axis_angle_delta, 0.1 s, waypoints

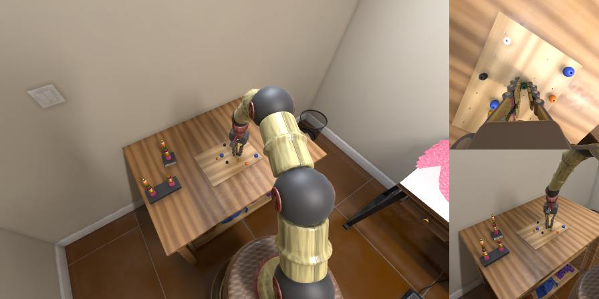R 682 -15 32, 0 0 -100, -57 -82 0, 14. Base. Camera 52 178 977, 57 -11 -81, -18 -98 0

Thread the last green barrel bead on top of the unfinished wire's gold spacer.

position: 0.0 0.0 0.0; rotation: 0.88 -0.19 0.43 0.5; gripper: 0.9
base: 0.1 -0.1 0.0
